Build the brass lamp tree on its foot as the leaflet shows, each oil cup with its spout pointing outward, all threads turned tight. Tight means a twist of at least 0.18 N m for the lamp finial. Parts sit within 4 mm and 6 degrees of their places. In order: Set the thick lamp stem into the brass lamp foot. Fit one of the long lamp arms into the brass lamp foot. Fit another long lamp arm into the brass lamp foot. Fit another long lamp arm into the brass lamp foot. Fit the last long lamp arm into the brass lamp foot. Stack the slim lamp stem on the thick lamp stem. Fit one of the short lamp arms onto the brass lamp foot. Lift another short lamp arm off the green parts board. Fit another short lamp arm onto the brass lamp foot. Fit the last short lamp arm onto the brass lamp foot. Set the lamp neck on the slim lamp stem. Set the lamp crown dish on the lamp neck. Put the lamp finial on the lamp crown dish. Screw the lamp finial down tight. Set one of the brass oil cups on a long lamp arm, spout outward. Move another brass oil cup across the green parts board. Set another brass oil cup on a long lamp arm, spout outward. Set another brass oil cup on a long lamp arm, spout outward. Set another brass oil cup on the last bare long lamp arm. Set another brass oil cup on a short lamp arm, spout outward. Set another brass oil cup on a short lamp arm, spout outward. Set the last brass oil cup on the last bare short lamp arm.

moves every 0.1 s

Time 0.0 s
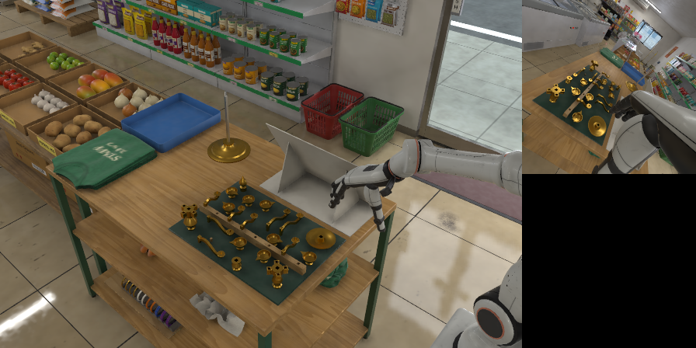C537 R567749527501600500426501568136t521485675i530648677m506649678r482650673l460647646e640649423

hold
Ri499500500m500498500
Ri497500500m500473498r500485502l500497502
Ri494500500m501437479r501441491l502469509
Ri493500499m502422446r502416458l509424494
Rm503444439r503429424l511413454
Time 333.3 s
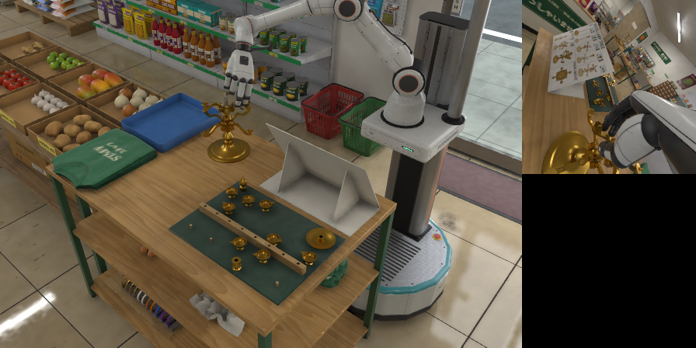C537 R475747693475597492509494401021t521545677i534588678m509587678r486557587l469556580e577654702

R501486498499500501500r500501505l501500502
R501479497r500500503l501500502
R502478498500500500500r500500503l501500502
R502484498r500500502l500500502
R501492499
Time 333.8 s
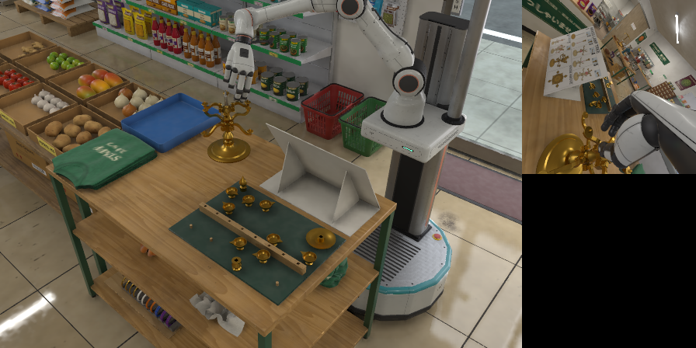C537 R475739692475596492509494401021t521545677i534587678m509587678r486558593l470556584e579651701

hold
hold
hold
Ri500502501
Rt500490502i499514503m499492493
Rt500470503i498534504m498476471
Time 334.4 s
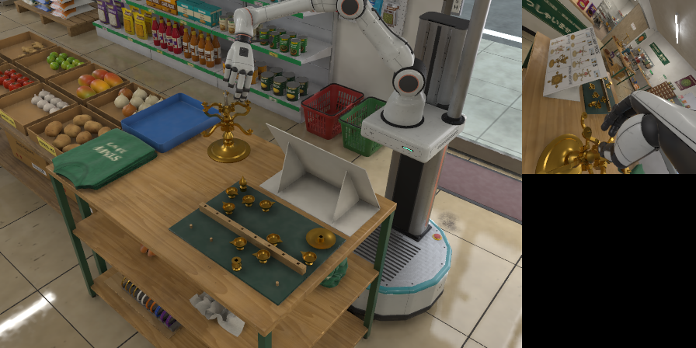C537 R475738692475596491509493401024t521543677i534591679m509586676r486557594l469556584e579651701

Rt500453501i494545501m499474447
Rt501452497i492541497m500484442
Ri493526495m501497464
Rt500484497i493514496m502502482
hold
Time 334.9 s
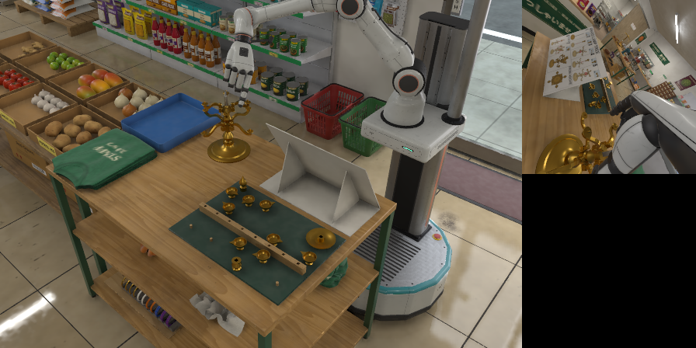C537 R475738692475596491509493401096t522486676i524646677m508561610r486557594l469556584e579651701

Rt500498499m501501495
R501496498
R501488494m500500499
R502484486500501500500t500508502i500495501
R502488474500502499500t500514502i500489501
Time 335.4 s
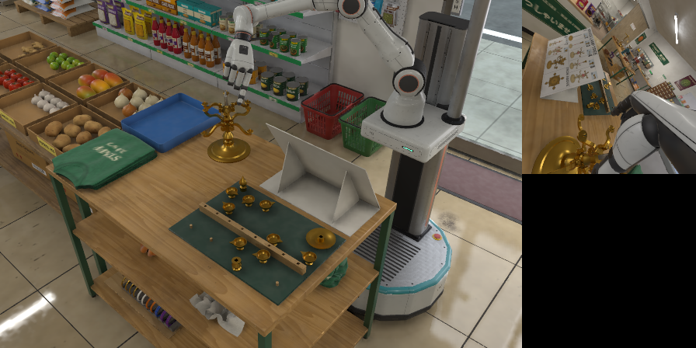C537 R475734690475596491508493401096t522486675i522645677m509562605r486557594l469556584e581650699

R501498462500503499500t500514501i500488500
R500506449500505498500i500492499
R500510442501508496500t500504500i500492499
R501513438500512495500i500488500
R501513437499514495500t500487498i500487500
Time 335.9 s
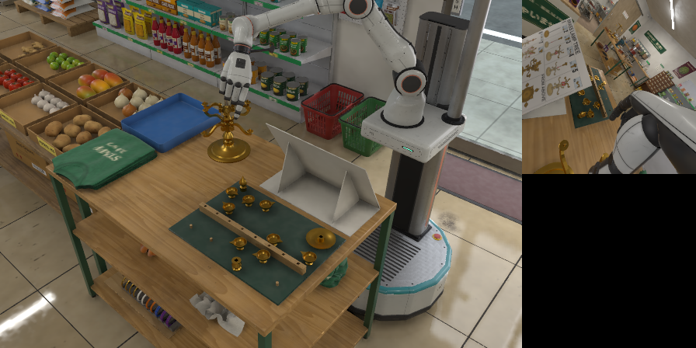C537 R475738663481598496495495400072t522501677i522626678m509562605r486557594l469556584e582647689

R501513437499515495500i500487500
R500513439499515495500t500491499i500488500
R500514439498515495500i500488500
R500514439498515495500i500488500
R500514437497515495500t500507501i500497500
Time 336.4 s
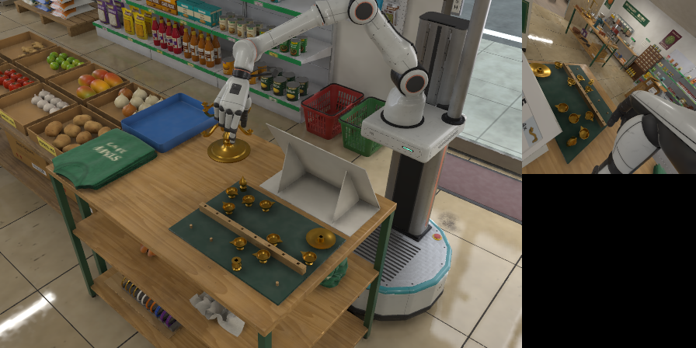C537 R474746629493600499466496406074t522489676i522606678m509562605r486557594l469556584e582647676

R500514437497515495500t500503500i499500500
R500514440497515496500t500507500i500497500
R500514439496515496500t500509500
R500513439495515496500t500512500i500496500
R500513440495515496500t500512500
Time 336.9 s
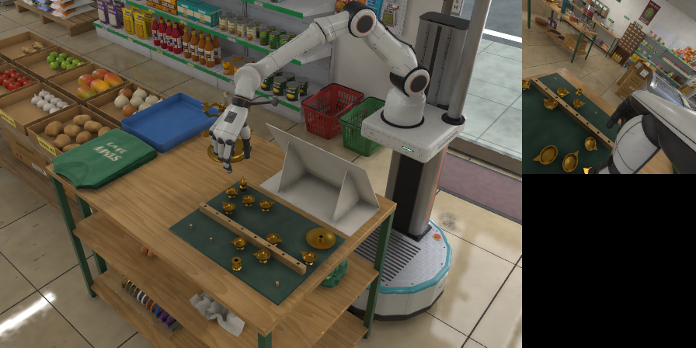C537 R474755595504600494441498419059t522501677i522602678m509562605r486557594l469556584e578654662

R500514439495516496500t500511500
R499515439495516497500t500512500
R499514438495515497500t500513500
R500514440495514497500t500512500
R501514440494514498500t500512500
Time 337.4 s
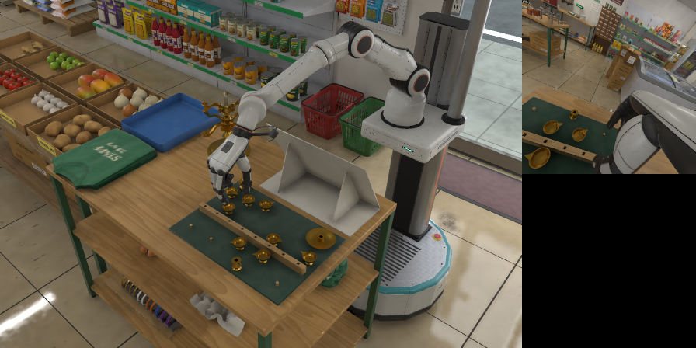C537 R473763562510598485421499439040t522520677i521602678m509562605r486557594l469556584e574666646

R501515441494513498500t500506500i500499500
R500514448496510499500t500509499i501489498m500500498r500500498l501500499
R501518454497507500500t500501500i500499500m499500500r500499500l501500501
R502524461497505501500t500501500i500501500m500500501r500500501
R502527470498504501500t499502500i499506501r500500501
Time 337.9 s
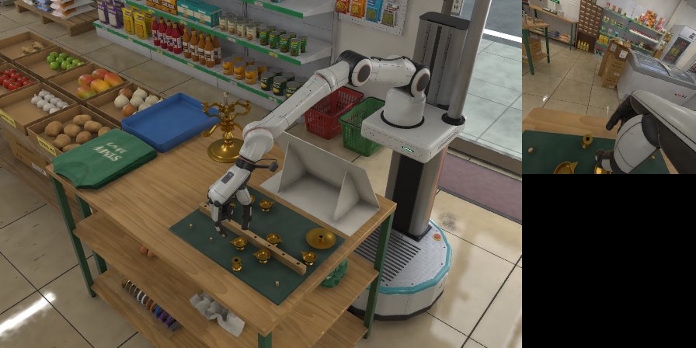C537 R474773534511597477412499453030t522529677i522599678m509561605r486557593l470556585e572684631

R502525482
R501519492t500503500
R500509498
hold
hold
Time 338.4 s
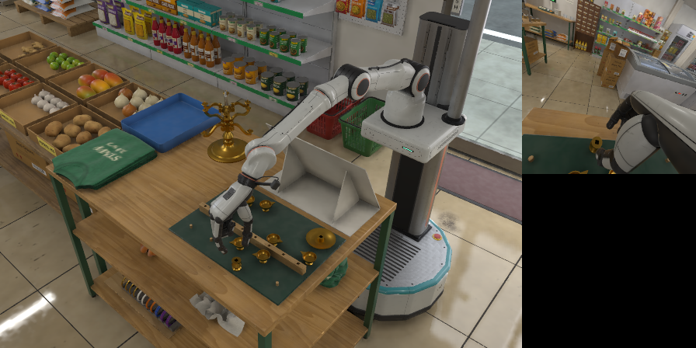C537 R474781529510597476411498455028t521532677i521601678m509561606r486557594l470556585e572692628

hold
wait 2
R500499502
R500499503
hold
hold
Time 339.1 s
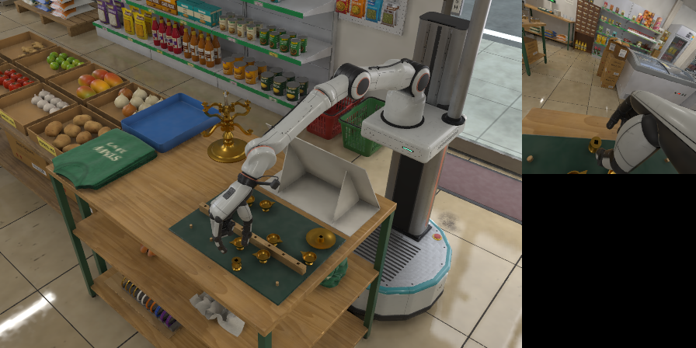C537 R474781529509597476411497455028t521532677i521601678m509561606r486557594l470556585e572692628

hold
R501509498
R502519495t500504499i500496499m500500499r500500499l500500499
R503526494499499500500t500502500i500498500m499500500r499500500
R503524494t500502500i500497500m500500499r500500499
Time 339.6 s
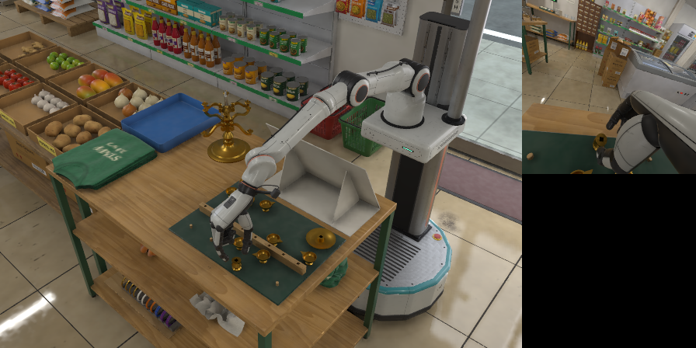C537 R474790527510597476411498454025t522534676i522599678m509561605r486557593l470556584e571698626

R502519496t500506499i500494499m500500497r500500497l500500498
R502512497t500501500i500499500m500501500r500500501l500499500
R501506499t500503500i500496500r500500501
R501502500t500501501m500500502r500500502
Rt500503500m500500501
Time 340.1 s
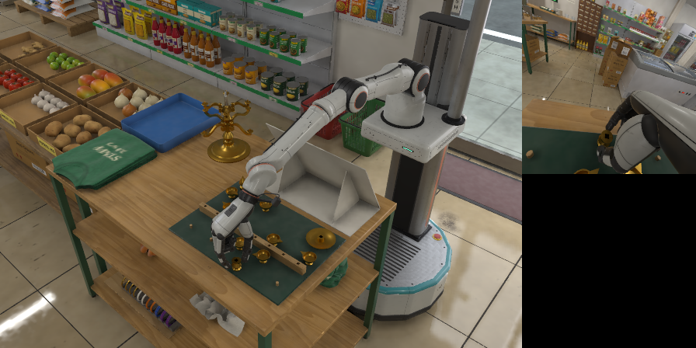C537 R475795525509597476411497454019t522538676i522595678m509562605r486557594l469555584e571703625

Rt500503500i500496500
Rt500504500
Ri500496500
Rt500499500i500496500
Ri500496500
Rt500502500i500499500
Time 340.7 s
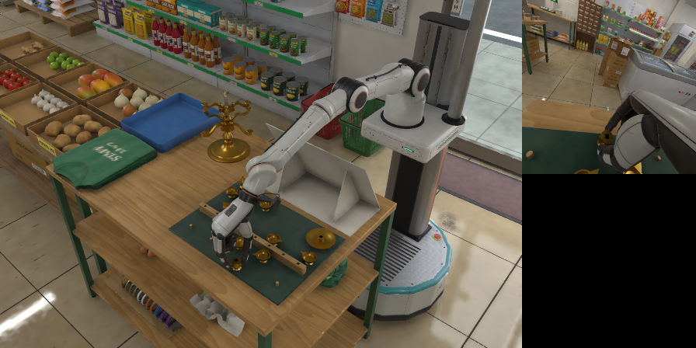C537 R475795525509597476411497454015t522539676i522590678m509562605r486557594l469555584e571703625

Rt500508498i500495498m500500498r500500498l501501498
Rt501513497i501491497m500499495r500500496l501501496
Ri501489497r500500496
R501498501t501511498m500500495r500500496l501501496
R501493501m500500495r500500496l501501496
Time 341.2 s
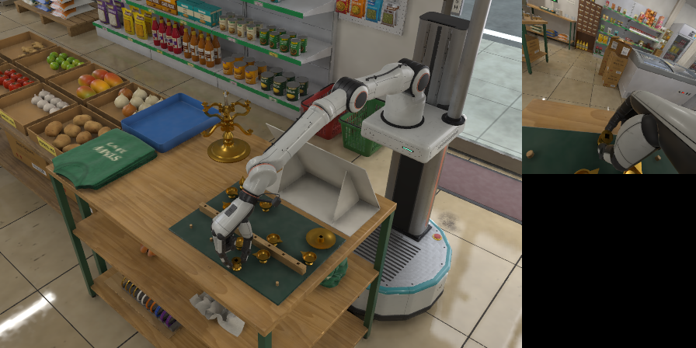C537 R475795525509597476411497454012t522542676i522589678m509562599r486557589l470556579e571703625

R501487501r500501496
R501482501m500500496r500501496l500501497
R501480502m500500496r500501496l500501497
R500474507
R500468514t500511497m500500496r499501496l500501497
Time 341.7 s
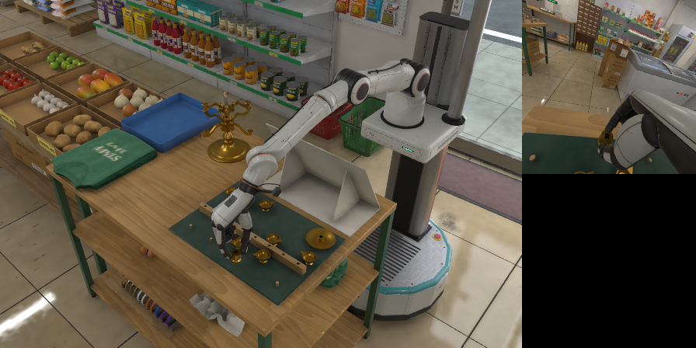C537 R475784527509597475411497454012t522542677i522589678m509562593r486558583l470558575e572696626

R498467524
R498471535m500501497r499502498l500501498
R496475547
R495476555m500502498r500502499
R495476560501498499500t501512497i502488497r500502499
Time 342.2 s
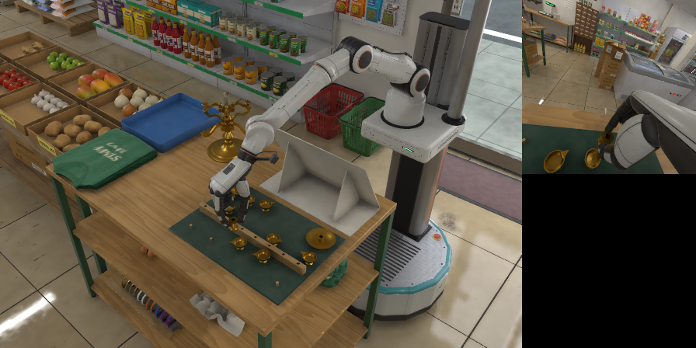C537 R473770550508596475411496454012t521543676i522589678m510563589r486560580l469559572e574673638

R496477559
R495476559
R495476560500498499500
R495476560
R495477559
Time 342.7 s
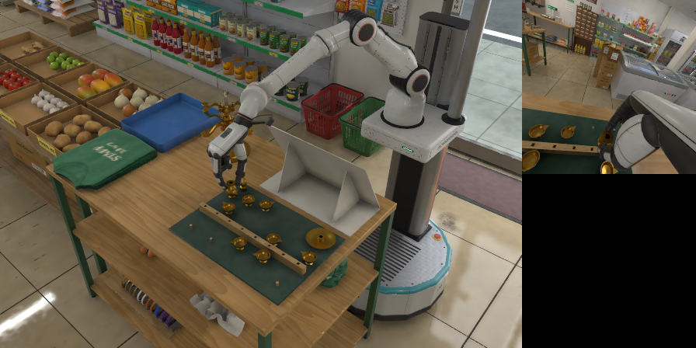C537 R470758582509596475412496452012t521543676i522589678m510564589r486561580l469559572e577657655

R496476558501498499500
R496476559
R495476561
R495476559501498499500
R495476559
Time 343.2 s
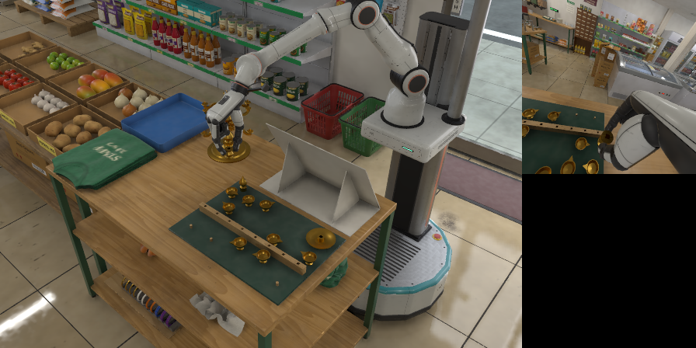C537 R468745613510596475413496450012t521543676i522589678m510564589r486561580l469559572e582648669

R495476559
R496476559500498498500
R496476559
R495476559501498499500
R495475560
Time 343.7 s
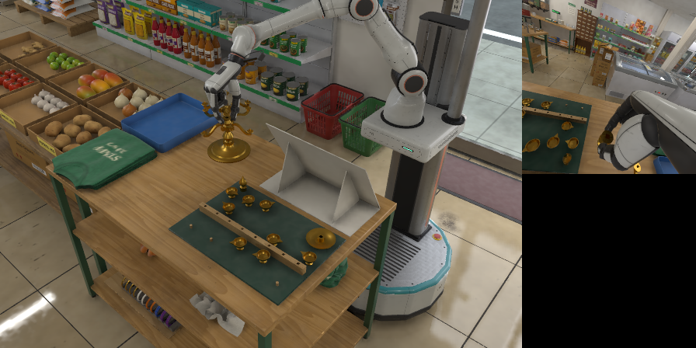C537 R465733645511596476414497448012t521543676i522589678m510564589r486561580l469559572e584645681

R496475560
R496476560500499499500
R495476559500498499500
R495476559
R496479555
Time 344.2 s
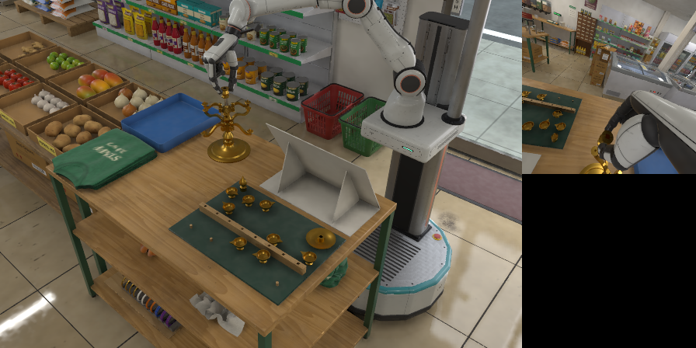C537 R463720677512596476415497447012t521543676i522589678m510564589r486561580l469559572e582647693

R497484551
R498497540
R499508529500499500500
R500516516
R500517506
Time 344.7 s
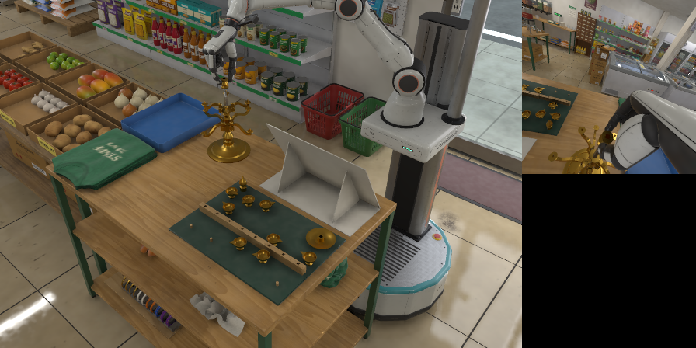C537 R461723693512596475416497446012t521543676i522589678m510564589r486561580l469559572e578653701

R501511501
R501503500501500500500
hold
hold
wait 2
R502498499
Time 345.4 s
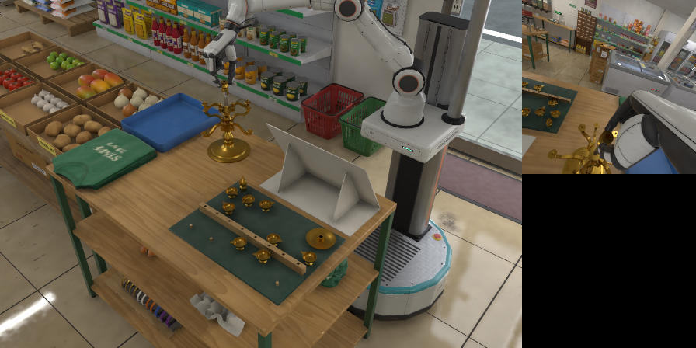C537 R461725693513596476416498446012t521543676i522589678m510564589r486561580l469559572e577653701

R503498498
hold
hold
hold
R501498500500498500500
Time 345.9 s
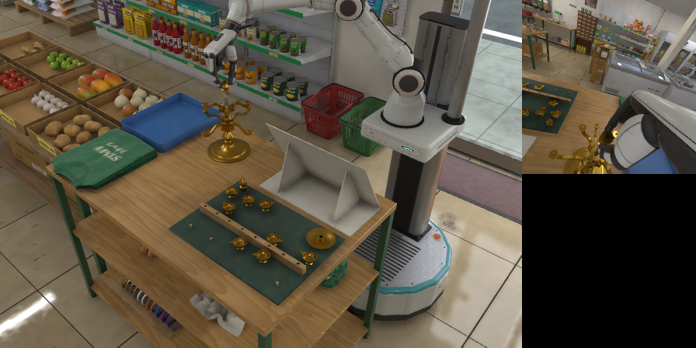C537 R462725693513596476416498446012t521543676i522589678m510564589r486561580l469559572e578653701

R501498500500494500500
R501500500500494500500
R501502500500497500500
R502502499
R502503499
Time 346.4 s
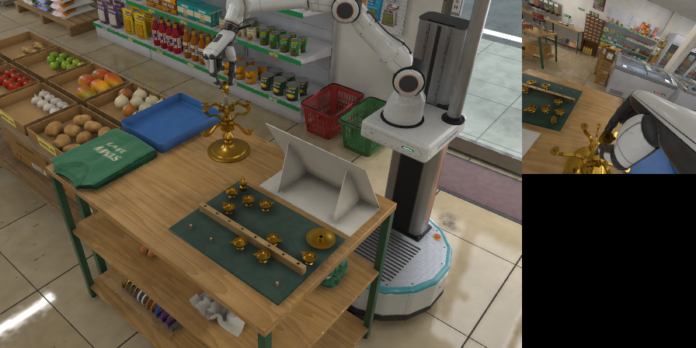C537 R462726693514596477420498441012t521543676i522589678m510564589r486561580l469559572e575655701

R501504500
R501504500
R502504500
R502504500
R501504500
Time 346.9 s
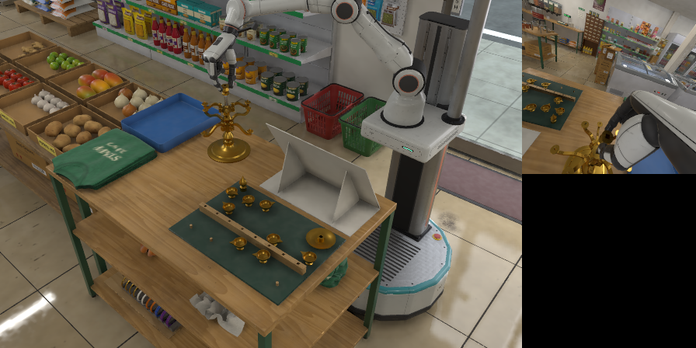C537 R462729693514596477420498441012t521543676i522589678m510564589r486561580l469559572e575656701

R501503500
R500503500500500499500
R499503499501500497500
R498503499501500496500t502512497
R499501499500500496500
